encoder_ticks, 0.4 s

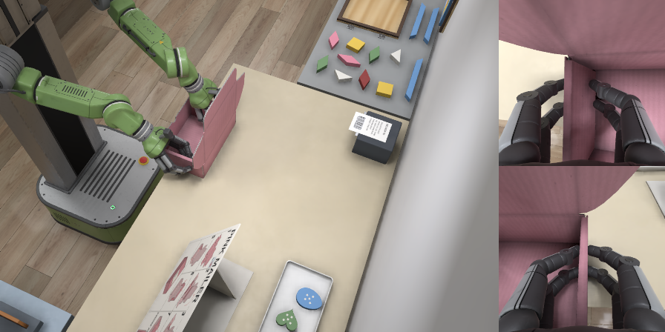R joints -14 -41 67 50 -11 -33 123, 546 -119 33, 76 3 -65, 4 -100 0, 5, tips 18 -7 144, 18 14 144, -18 12 144, -18 -8 142. L joints -22 -18 70 31 1 -77 137, 554 89 35, 41 18 -89, -1 -98 -20, 28, tips 18 18 147, 18 -26 147, -18 -18 147, -18 27 147. Torso joints 781. Base. Camera 971 -721 1179, -19 50 -85, 92 39 2
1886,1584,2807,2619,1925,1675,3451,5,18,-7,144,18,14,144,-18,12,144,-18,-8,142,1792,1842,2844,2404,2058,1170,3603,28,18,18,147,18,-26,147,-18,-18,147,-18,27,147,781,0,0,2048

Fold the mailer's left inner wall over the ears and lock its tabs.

1886,1587,2790,2619,1905,1699,3459,0,19,4,139,19,3,140,-17,0,139,-17,1,137,1832,1810,2863,2426,2122,1203,3547,0,18,0,140,18,-4,139,-18,3,137,-18,3,139,781,0,0,2048
